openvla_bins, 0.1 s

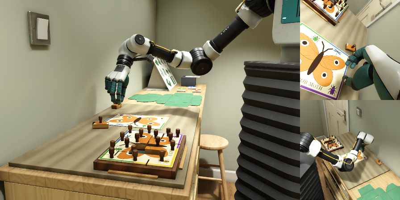R -120 -1 1007, -9 98 19, -29 15 -95, 27, tips 15 26 124, 24 67 126, 6 67 125, -10 40 66, -22 39 60. Base. Camera 277, 1 -98 -19

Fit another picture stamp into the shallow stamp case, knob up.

125 124 149 128 130 129 70 128 128 128 128 128 128 128 128 128 128 128 128 128 128 128 128 128 128
